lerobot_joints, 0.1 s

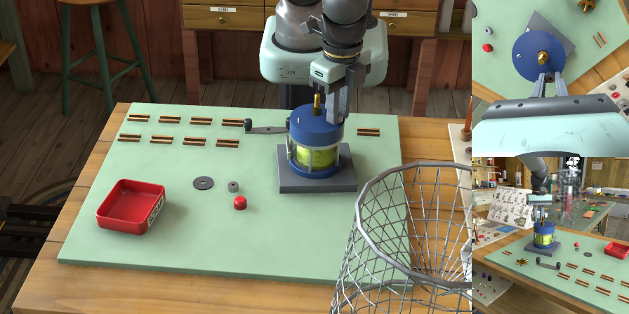R joints -10 30 -1 85 1 65 140, 599 95 157, 0 0 -100, -76 65 0, 19. Torso joints 436. Base. Camera 1685 81 855, -79 -13 -59, -14 99 -3
{"j1.pos": -10.5, "j2.pos": 30.1, "j3.pos": -1.1, "j4.pos": 84.5, "j5.pos": 0.7, "j6.pos": 65.2, "j7.pos": 140.0, "grip.pos": 17, "t1.pos": 435.9, "forward.pos": 0.0, "left.pos": 0.0, "turn_left.pos": 0.0}

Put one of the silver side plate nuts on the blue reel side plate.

{"j1.pos": -10.4, "j2.pos": 30.2, "j3.pos": -1.1, "j4.pos": 84.6, "j5.pos": 0.7, "j6.pos": 65.1, "j7.pos": 140.0, "grip.pos": 31, "t1.pos": 435.9, "forward.pos": 0.0, "left.pos": 0.0, "turn_left.pos": 0.0}
